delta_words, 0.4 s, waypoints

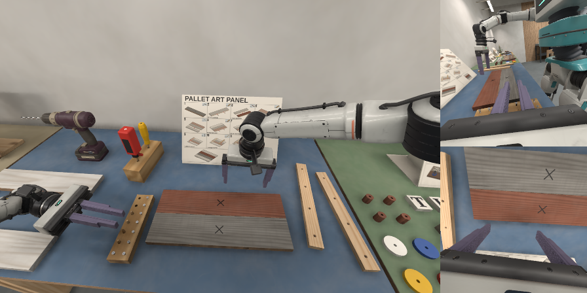R 89 498 401, 2 99 14, -99 0 13, 128. L -286 463 243, 98 14 -13, -13 0 -99, 22. Base. Head 0 40. Camera 575, 0 64 77, 100 0 0

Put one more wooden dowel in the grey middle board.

R right 1 tipaway 0 L right 0 B500500556 E500500
